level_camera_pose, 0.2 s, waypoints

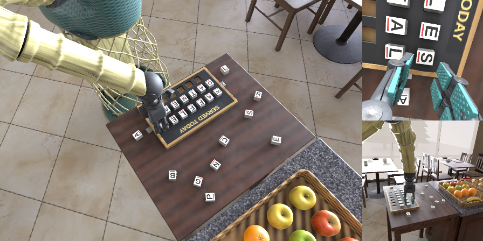R -121 826 423, 1 100 0, 45 0 -89, 41. Base. Camera 1768, -4 89 46, 100 4 0
R470706356501600500545500411041 B500500500

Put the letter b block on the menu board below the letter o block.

R474706341500600500530500405041
